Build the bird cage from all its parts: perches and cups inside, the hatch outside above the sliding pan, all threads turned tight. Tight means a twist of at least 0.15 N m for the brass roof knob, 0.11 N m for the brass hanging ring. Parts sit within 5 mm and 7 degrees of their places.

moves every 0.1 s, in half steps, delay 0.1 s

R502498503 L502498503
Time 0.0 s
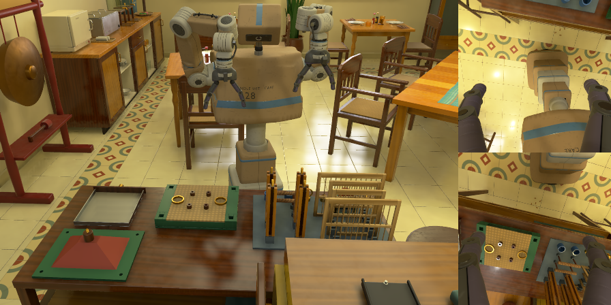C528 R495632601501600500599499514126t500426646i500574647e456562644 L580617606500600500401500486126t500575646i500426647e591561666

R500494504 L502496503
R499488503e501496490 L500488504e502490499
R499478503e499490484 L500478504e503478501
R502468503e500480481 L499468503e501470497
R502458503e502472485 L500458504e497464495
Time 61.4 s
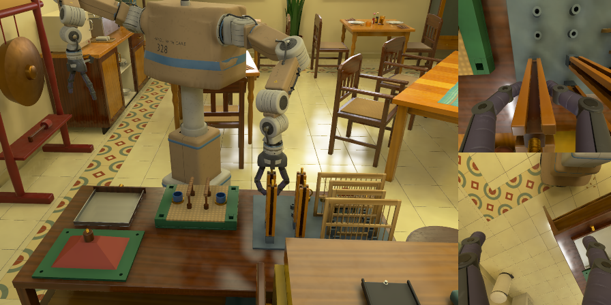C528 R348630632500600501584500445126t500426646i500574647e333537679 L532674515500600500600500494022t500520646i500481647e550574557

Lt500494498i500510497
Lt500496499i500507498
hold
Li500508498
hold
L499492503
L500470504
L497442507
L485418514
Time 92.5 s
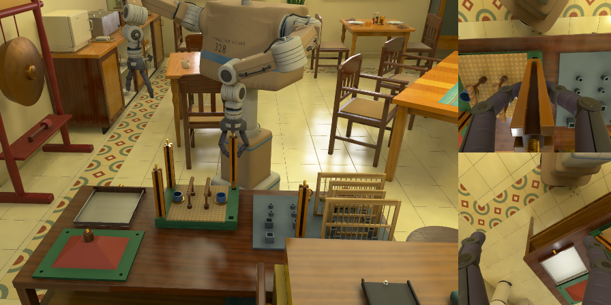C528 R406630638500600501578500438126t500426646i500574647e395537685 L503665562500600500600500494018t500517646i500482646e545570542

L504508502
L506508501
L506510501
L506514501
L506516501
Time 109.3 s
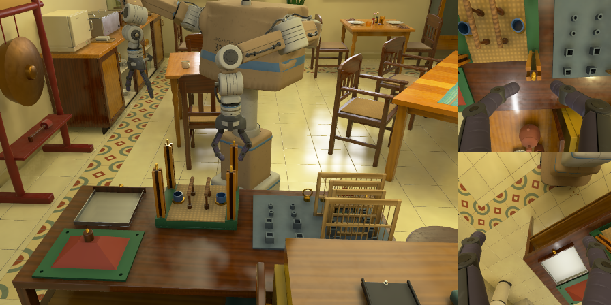C528 R406630638500600501578500438126t500426646i500574647e395537685 L501643517501600500600499494041t500529646i500472646e545556543

B491512543
B491514547
B492512541
B495507523
hold
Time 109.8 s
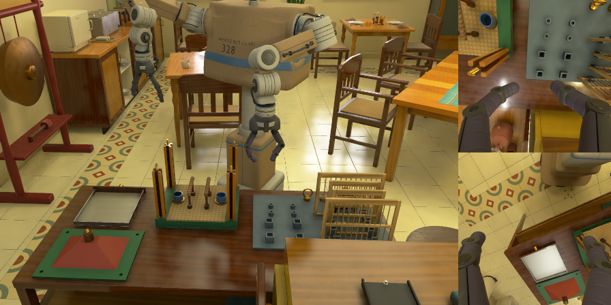C528 R418630622500600501586501449126t500426646i500574647e400537668 L528643515500600500600500507041t500529646i500472646e568556548

hold
hold
hold
hold
hold
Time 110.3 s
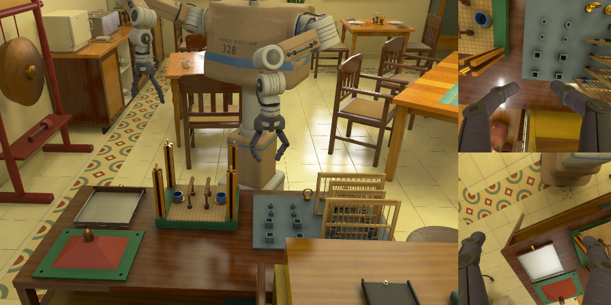C528 R417631621501600501587500450126t500426646i500574647e401537666 L529643516501600500600499509041t500529646i500472646e570556548

hold
hold
L500496507500502500500t500499500
L502492522500508500500t500495500i500509500
L505490542500518500500e519480500
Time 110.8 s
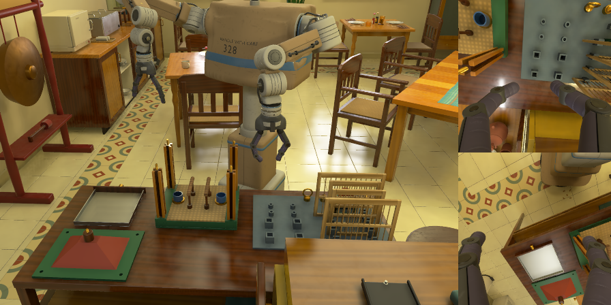C528 R418630621500600501587500450126t500426646i500574647e401537666 L530643516501600500600499508040t500529646i500472646e570556548

L510492565500528500500t500495500i500504500e528478499
L512496580500534500500t500495500i500503500e532484499
L518500574500536500500t500499500i500500501e532490499
L527502561503538501500t500497499i500506499
L543506539503538501500t500500501i500501500
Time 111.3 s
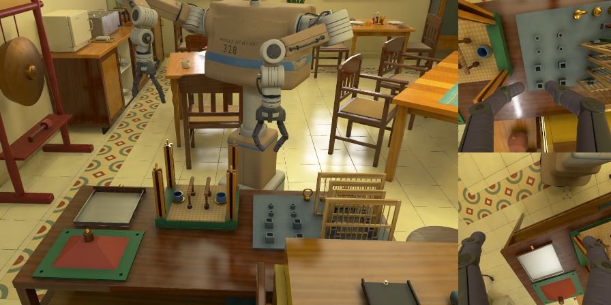C528 R418630621500600501587500450126t500426646i500574647e401537666 L532642532500600499598499482026t500521646i500479646e579551548

L559508519502538499500t500496499i500506498
L572512502502538499500t500499500i500499500
L577514492500538500500t500499500i500499501
L582514488500538500500
L582514488500538500500
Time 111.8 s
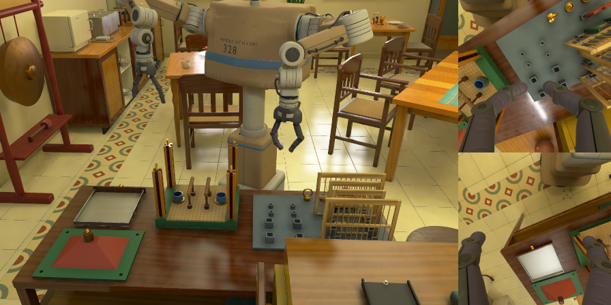C528 R418630621500600501587500450126t500426646i500574647e401537666 L548645536500600500586500449021t500519646i500482646e595552548

L584514487500538500500
L584514487502538499500
L581514489499538498500
L579514490499538498500
L581514489500538500500
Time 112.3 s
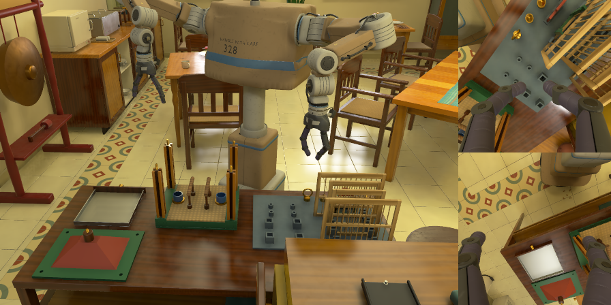C528 R418630620500600501587500450126t500426646i500574647e401537666 L570650532500600500563500422022t500519646i500481647e614556553

L581514487500540500500
L582514488499540498500e549526526
L579512490499538498500
L582514491499538498500
L580514492500538500500
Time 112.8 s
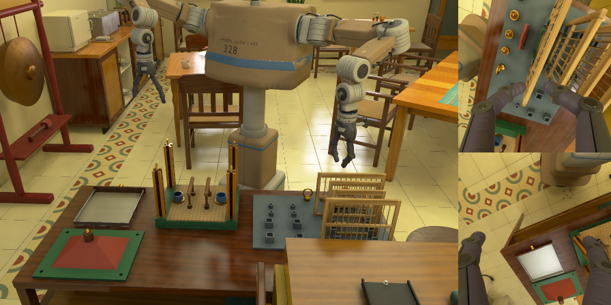C528 R418630620500600501587500450126t500426646i500574647e401537666 L592654529500600500531500405022t500519646i500481647e628561561

L578512493500538500500
L573510496499536498500
L558508499499528498500
L540504501499520498500
L520500502499512498500
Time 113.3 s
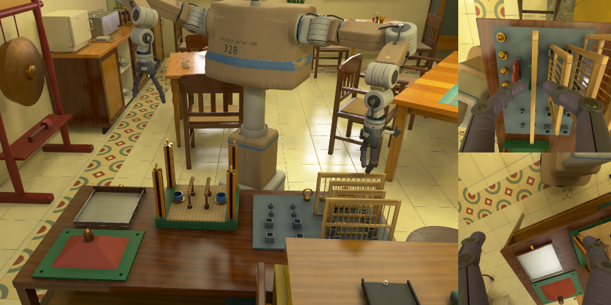C528 R419630620500600501587500450126t500426646i500574647e401537666 L612659526500600501499501400022t500519646i500481647e637565568

hold
hold
hold
hold
hold
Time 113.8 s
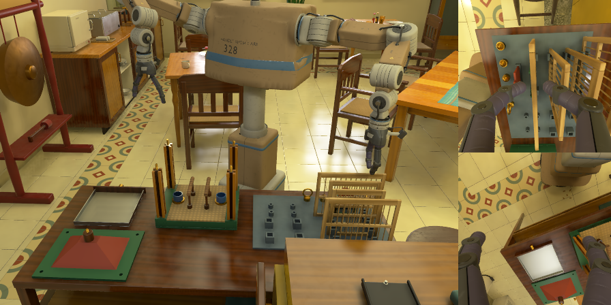C528 R418630620500600501587500450126t500426646i500574647e401537666 L615659526500600501494501400022t500519646i500481647e638566568

L498496504
L496496505
hold
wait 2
L498512504498500501500
Re501498497 L495526503e494516494
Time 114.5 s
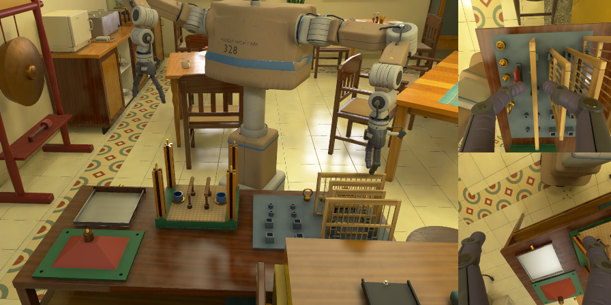C528 R418630620500600501587500450126t500426646i500574647e401537666 L614659526500600500494501400022t500519646i500481647e638566568

L496530505
L499524506
L498512504
hold
hold
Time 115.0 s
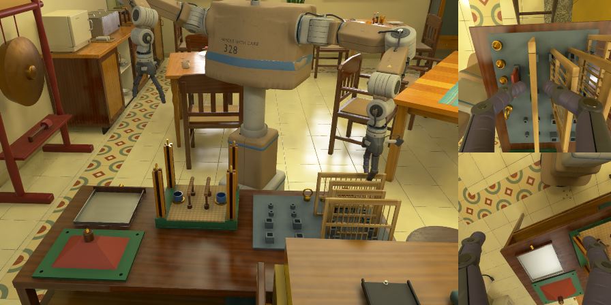C528 R419630620500600501587500450126t500426646i500574647e401537666 L614666527500600500494500400022t500519646i500481647e637568567

Lt500495500i500506500
hold
Lt500495500i500506500
Lt500495500i500506500
Lt500495500i500506500
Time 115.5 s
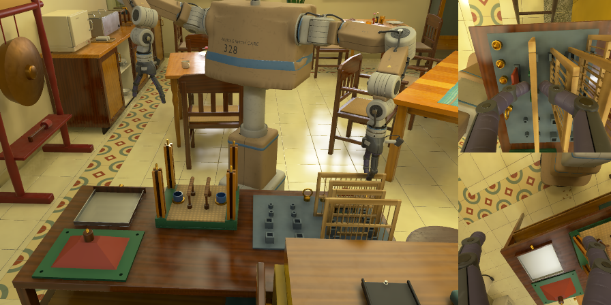C528 R419630620500600501587500450126t500426646i500574647e401537666 L614666527500600500494500400010t500514646i500487647e637568567

Lt500495500i500506499
Lt500495498i500508496
Lt500484492i500525486
Lt500474484i500538474
Lt500471481i500541469
Li500541470
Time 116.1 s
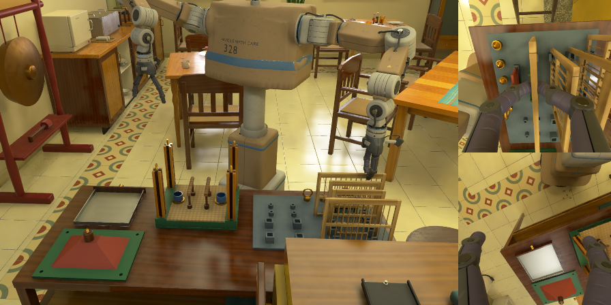C528 R419630620500600501587500450126t500426646i500574647e401537666 L614666527500600500494500400001t500509645i500491646e637568567

hold
Lt500473483
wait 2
L499468503
L497438502
L482418505
L464408506
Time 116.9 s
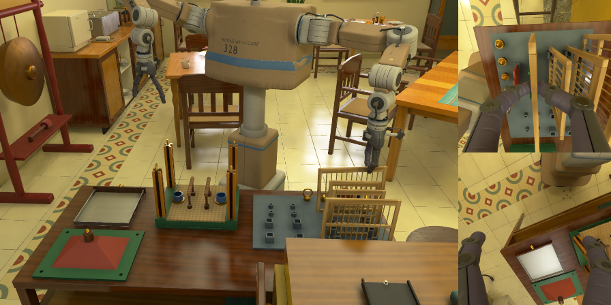C528 R419630620500600501587500450126t500426646i500574647e401537666 L613658527500600500494500400001t500509645i500491646e638567569

L442410506
L424420507501500502500
L415424508
L416424510
L418424509
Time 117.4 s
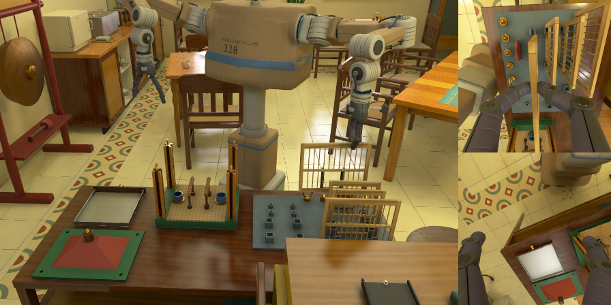C528 R418630620500600501587500450126t500426646i500574647e401537666 L595636527499600499494499400001t500509645i500491646e633559565

L419426511e438428477
L416424510e431418484
L417424507e425420490
L418426509e426430495
L415426511e421432502
